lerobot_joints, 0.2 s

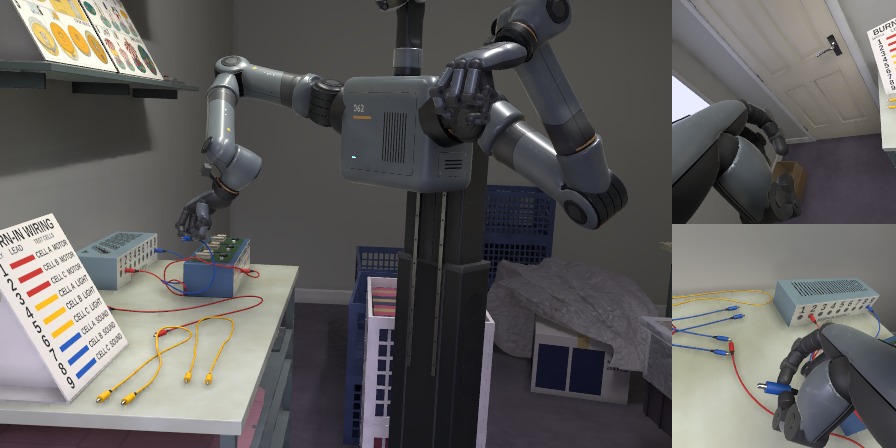R joints 84 90 -108 132 -131 80 -15, 414 -325 995, 35 10 -93, 5 -100 -8, 0, tips 16 36 107, 25 56 109, 6 45 63, -14 43 56. L joints -7 57 56 136 81 -99 13, 393 439 1299, 20 -2 -98, -97 11 -20, 10, tips 18 -28 107, 26 -65 109, 6 -44 75, -13 -40 67. Torso joints 768. Base. Camera 1229 1117 1307, -65 -74 -16, -75 66 4
{"right_j1.pos": 83.6, "right_j2.pos": 90.4, "right_j3.pos": -107.7, "right_j4.pos": 131.9, "right_j5.pos": -131.4, "right_j6.pos": 80.1, "right_j7.pos": -15.2, "right_grip.pos": 0, "right_thumb_x.pos": 16.1, "right_thumb_y.pos": 36.2, "right_thumb_z.pos": 107.2, "right_index_x.pos": 24.8, "right_index_y.pos": 56.5, "right_index_z.pos": 109.1, "right_middle_x.pos": 5.6, "right_middle_y.pos": 45.1, "right_middle_z.pos": 63.3, "right_ring_x.pos": -13.6, "right_ring_y.pos": 43.4, "right_ring_z.pos": 56.4, "left_j1.pos": -7.2, "left_j2.pos": 57.1, "left_j3.pos": 56.3, "left_j4.pos": 136.0, "left_j5.pos": 81.2, "left_j6.pos": -98.6, "left_j7.pos": 12.9, "left_grip.pos": 11, "left_thumb_x.pos": 17.6, "left_thumb_y.pos": -27.7, "left_thumb_z.pos": 107.3, "left_index_x.pos": 25.6, "left_index_y.pos": -64.8, "left_index_z.pos": 108.7, "left_middle_x.pos": 5.6, "left_middle_y.pos": -43.9, "left_middle_z.pos": 74.6, "left_ring_x.pos": -13.1, "left_ring_y.pos": -39.7, "left_ring_z.pos": 66.9, "t1.pos": 768.5, "forward.pos": 0.0, "left.pos": 0.0, "turn_left.pos": 0.0}

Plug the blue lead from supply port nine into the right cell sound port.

{"right_j1.pos": 82.8, "right_j2.pos": 105.4, "right_j3.pos": -109.0, "right_j4.pos": 135.1, "right_j5.pos": -132.5, "right_j6.pos": 76.5, "right_j7.pos": -21.2, "right_grip.pos": 0, "right_thumb_x.pos": 18.1, "right_thumb_y.pos": 42.2, "right_thumb_z.pos": 104.2, "right_index_x.pos": 23.8, "right_index_y.pos": 50.5, "right_index_z.pos": 106.2, "right_middle_x.pos": 5.6, "right_middle_y.pos": 44.9, "right_middle_z.pos": 63.6, "right_ring_x.pos": -13.5, "right_ring_y.pos": 43.5, "right_ring_z.pos": 56.3, "left_j1.pos": -7.2, "left_j2.pos": 57.1, "left_j3.pos": 56.4, "left_j4.pos": 136.0, "left_j5.pos": 81.2, "left_j6.pos": -98.7, "left_j7.pos": 12.9, "left_grip.pos": 11, "left_thumb_x.pos": 17.3, "left_thumb_y.pos": -28.1, "left_thumb_z.pos": 106.7, "left_index_x.pos": 25.5, "left_index_y.pos": -65.3, "left_index_z.pos": 108.3, "left_middle_x.pos": 5.6, "left_middle_y.pos": -43.9, "left_middle_z.pos": 74.5, "left_ring_x.pos": -13.4, "left_ring_y.pos": -40.5, "left_ring_z.pos": 66.4, "t1.pos": 768.5, "forward.pos": 0.0, "left.pos": 0.0, "turn_left.pos": 0.0}
